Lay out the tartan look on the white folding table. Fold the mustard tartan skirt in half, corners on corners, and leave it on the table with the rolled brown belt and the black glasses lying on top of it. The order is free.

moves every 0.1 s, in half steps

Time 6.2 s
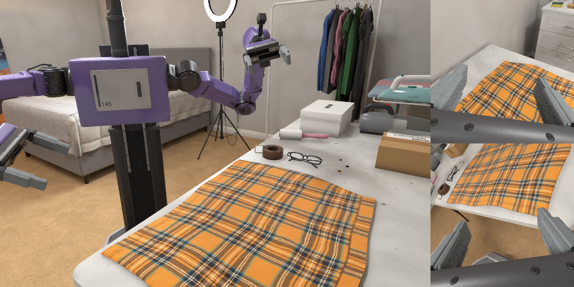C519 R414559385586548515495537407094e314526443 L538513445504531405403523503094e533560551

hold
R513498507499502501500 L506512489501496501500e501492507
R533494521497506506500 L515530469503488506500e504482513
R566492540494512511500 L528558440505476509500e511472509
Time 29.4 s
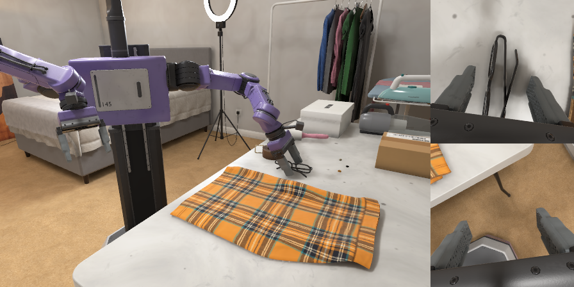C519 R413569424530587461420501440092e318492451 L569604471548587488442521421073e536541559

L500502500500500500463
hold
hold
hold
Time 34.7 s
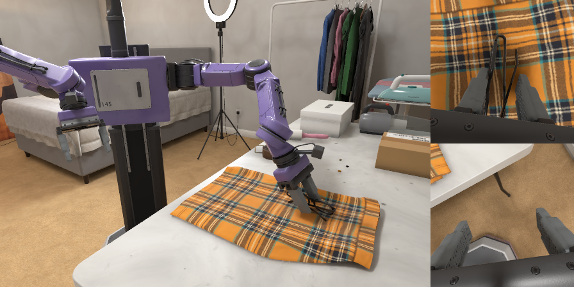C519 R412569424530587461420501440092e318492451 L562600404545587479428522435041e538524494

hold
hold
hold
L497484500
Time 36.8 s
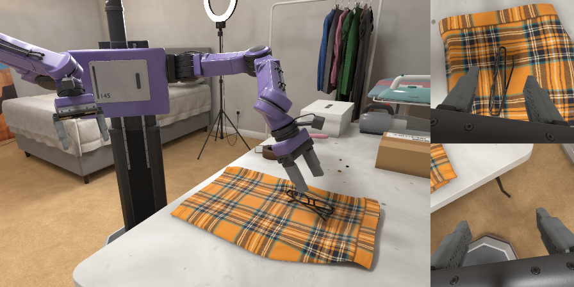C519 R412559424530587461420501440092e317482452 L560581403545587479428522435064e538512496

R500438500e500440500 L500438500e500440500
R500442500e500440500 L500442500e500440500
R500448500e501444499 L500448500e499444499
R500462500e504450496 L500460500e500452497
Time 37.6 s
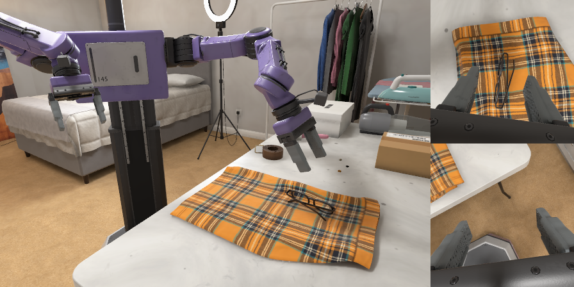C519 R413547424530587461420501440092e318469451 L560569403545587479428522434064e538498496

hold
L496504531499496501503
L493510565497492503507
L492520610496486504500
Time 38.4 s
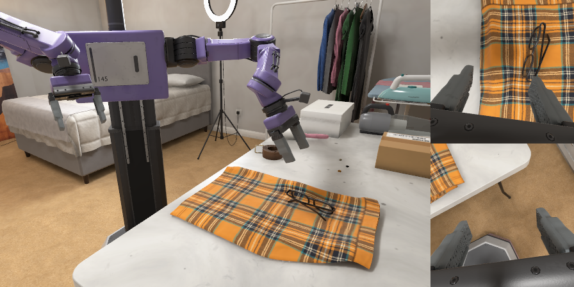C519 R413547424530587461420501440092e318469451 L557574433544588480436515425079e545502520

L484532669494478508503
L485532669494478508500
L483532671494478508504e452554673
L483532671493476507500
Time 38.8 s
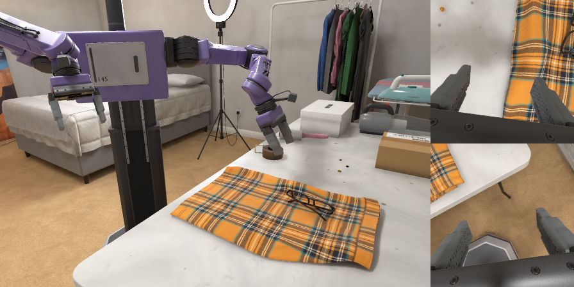C519 R413547424530587461420501440092e318469451 L555579459542589482444509418086e542512547

L486532671493476507504
L486530671493476507500
L486532671494478508504
L485534669494478508500e366486641
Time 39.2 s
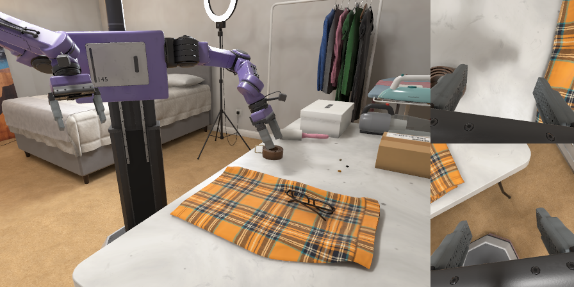C519 R413547424530587461420501440092e318469451 L553584485540590483455503411094e527517573

L486540665494478508500e376446616
L487544645e402420582
L491544621e428418555
L492542590e457432527
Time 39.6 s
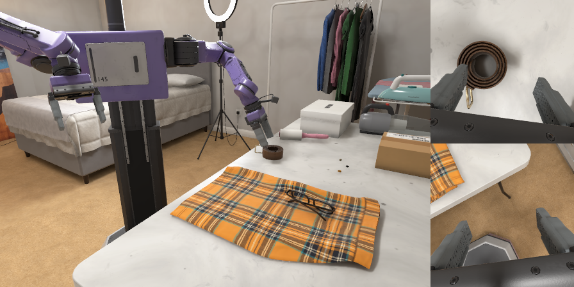C519 R412547424530587461420501440092e318469451 L551591507539591484462500408094e510508589

L497536566500498500500e478444512
L498526541e491462505
hold
hold
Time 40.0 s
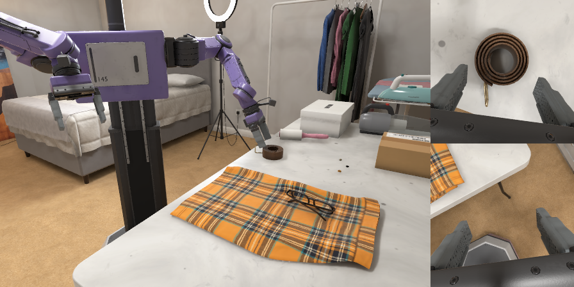C519 R412547424530587461420501440092e318469451 L551595514539591484462500407094e507501591

hold
hold
L501514501e514494492
L504530504500498500500e526492486
L507544504e539494477
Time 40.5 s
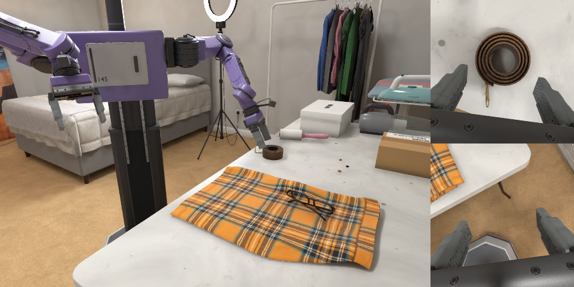C519 R412547424530587461420501440092e318469451 L551597514539591484462500407094e508500590

L510548502e546496470
L517542495e550494466
L526532489e552492462
L534522487
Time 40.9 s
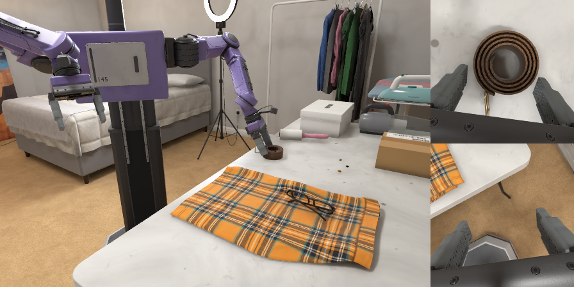C519 R412547424530587461420501440092e318469451 L553603514539591484463500407094e516500585

L536516485
L527510488
hold
hold
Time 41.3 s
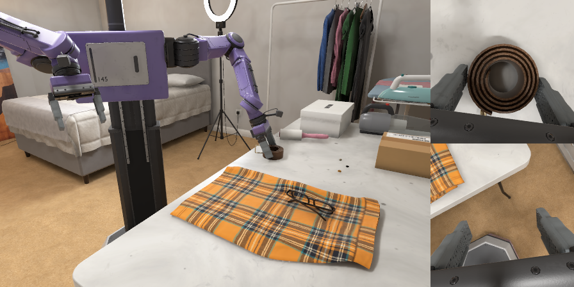C519 R413547424530587461420501440092e318469451 L557606512539591484463500407094e520500581

L503498500500500500491
hold
hold
hold
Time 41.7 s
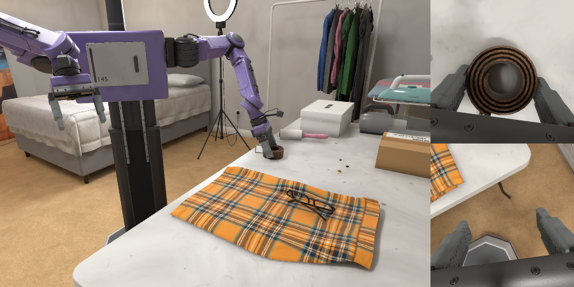C519 R413547424530587461420501440092e318469451 L558606512539591484463500407089e520500581

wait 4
L499498499
hold
hold
hold
L497468497
L493434490500504500500
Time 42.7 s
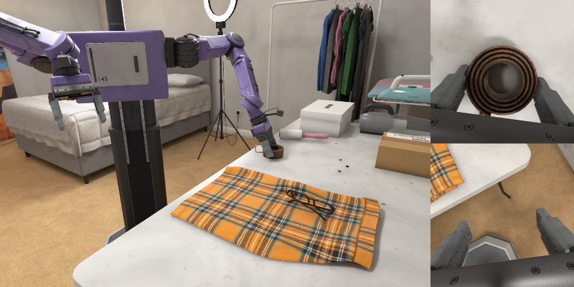C519 R413547424530587461420501440092e318469451 L558604511539591484463500407089e520500581

L487396471500506500500
L476378448500510500500
L460400411501510499500
L445436378501512499500e559504446
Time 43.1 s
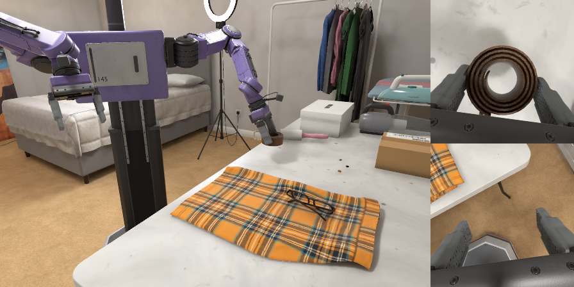C519 R412547424530587461420501440092e318469451 L554587503538591483459500409089e517492582

L434472353500512500500e594528410
L430488343500510500500
L429496338499510499500
L426496338497510500500
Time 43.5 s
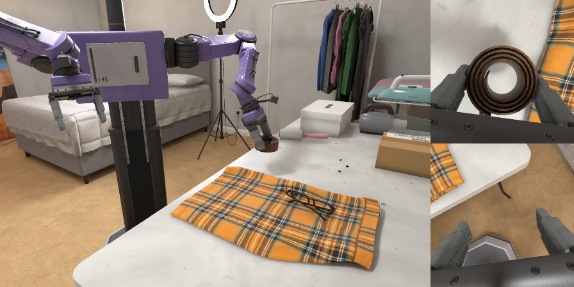C519 R413547424530587461420501440092e318469451 L545585482538591482454501411089e533498567

L426498338497510500500
L426498338497512500500
L426498338500512500500
L426498338500512500500
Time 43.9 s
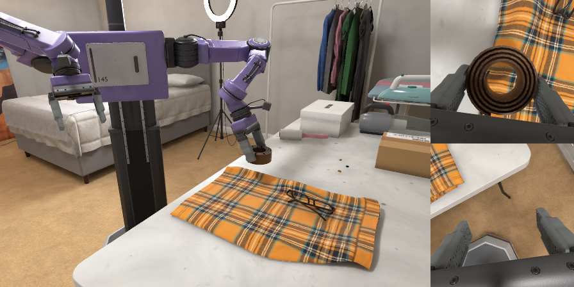C519 R413547424530587461420501440092e318469451 L534585457537591479449500414089e544506541

L429510347500510500500
L433524360497508500500
L445542387497506500500
L458554413e478536399
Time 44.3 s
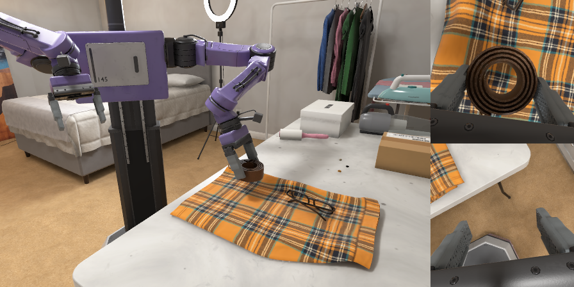C519 R412547423530587461420501440092e318469451 L523589432536591477446500416089e544511515

L472556441
L481550463
L489534480
hold
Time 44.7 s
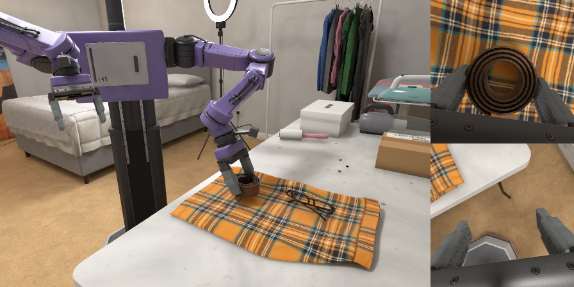C519 R413547424530587461420501440092e318469451 L520597426535591477445500416089e541516506

hold
hold
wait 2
L501504501
L501508501
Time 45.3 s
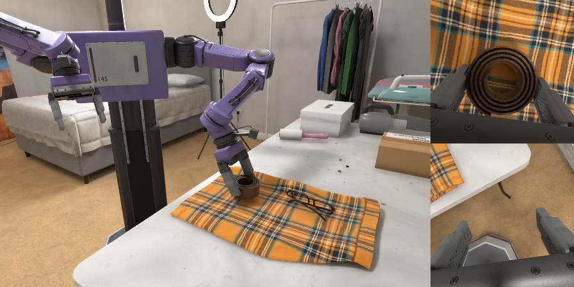C519 R413547424530587461420501440092e318469451 L520597426535591476445500417089e541516505

L501512501
L499514501
L499516501
L497516500
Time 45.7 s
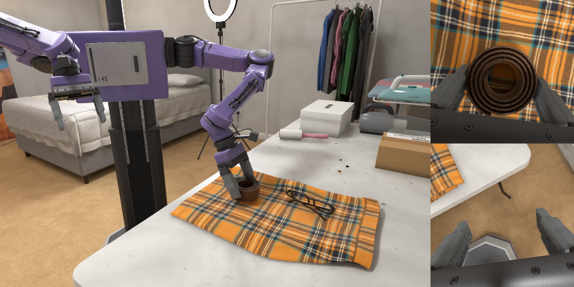C519 R413547424530587461420501440092e318469451 L520600426535591476445500416089e541517505

L500514500
L500514500
L500514500
L500498500
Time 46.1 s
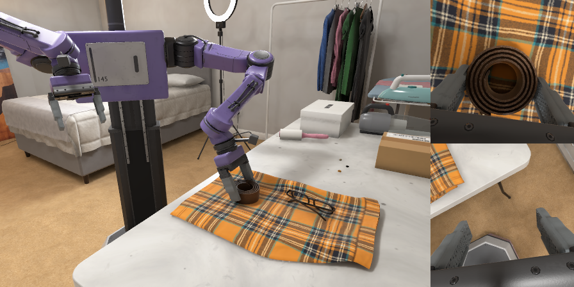C519 R412547424530587461420501440092e318469451 L520602426535590476445500417089e541518504

hold
hold
hold
hold
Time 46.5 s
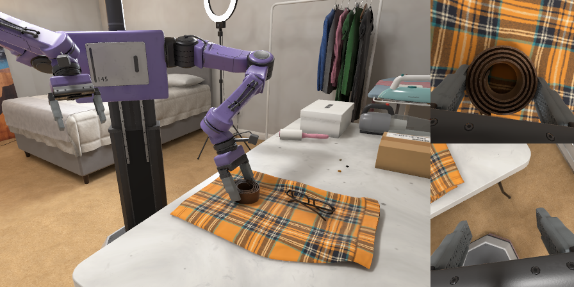C519 R412547424530587461420501440092e318469451 L520601426535591476445500417089e541517504

hold
L500500500500500500510
hold
hold
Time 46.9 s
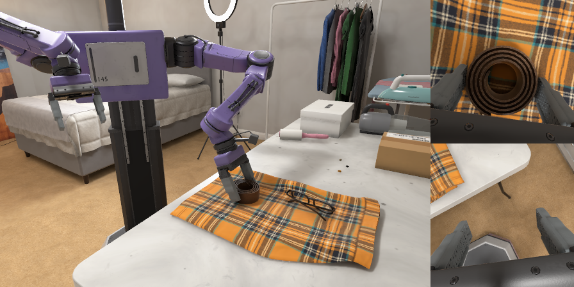C519 R412547424530587461420501440092e318469451 L520601426535591476445500417094e541517504

L499484501
L499460501
L500428508
L502402517
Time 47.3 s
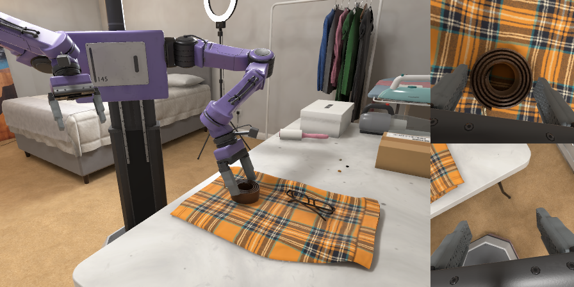C519 R412547424530587461420501440092e318469451 L520595426535591476445500417094e541516505

L510392537
L522398564
L532412588
L541426604
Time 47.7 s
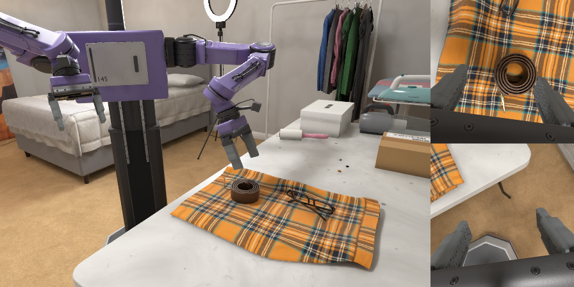C519 R412547424530587461420501440092e318469451 L523579436535590476445499417094e545509517

L544434613
L545438614
L541444604
L533452587
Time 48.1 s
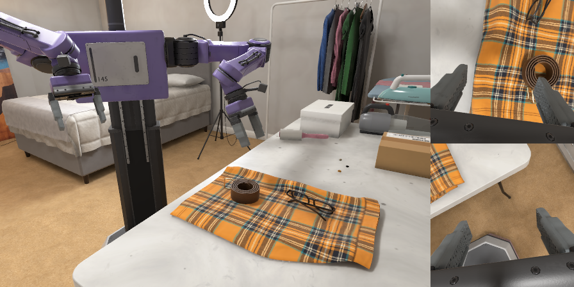C519 R413547424530587461420501440092e318469451 L529570451535590476445499417094e544506539

L524468563
hold
hold
hold
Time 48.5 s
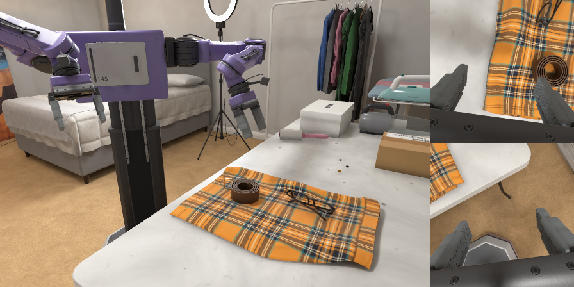C519 R412547424530587461420501440092e318469451 L532566459535590476445500417094e542505550

hold
hold
hold
hold
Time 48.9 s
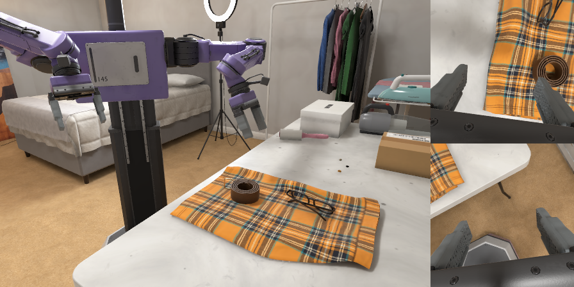C519 R412547424530587461420501440092e318469451 L532566459535591476445500417094e542505550

L500498500
hold
hold
hold
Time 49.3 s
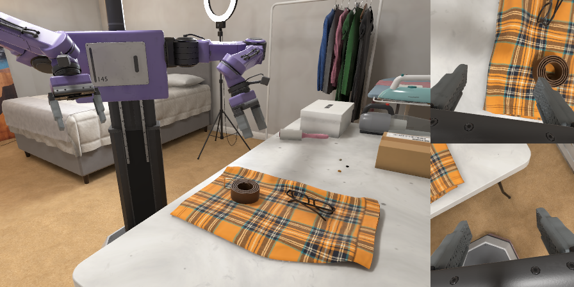C519 R412547424530587461420501440092e318469451 L532566459535591476445500417094e542505550

done
